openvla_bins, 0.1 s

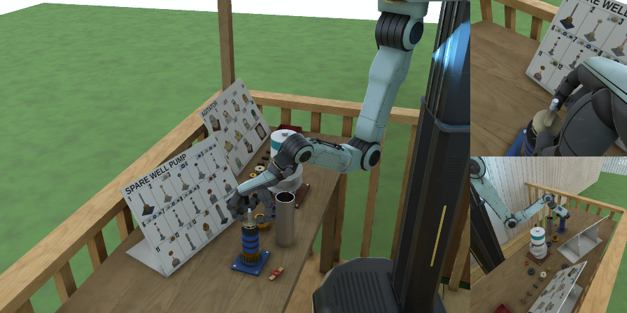R 43 195 1347, -6 99 13, -96 -9 25, 20, tips 22 29 129, 23 82 131, 8 54 76, -14 51 67. Base. Camera 994, -4 -87 -50

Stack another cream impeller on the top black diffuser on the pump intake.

128 131 130 128 128 128 10 128 128 128 128 128 128 128 128 128 128 128 128 128 128 128
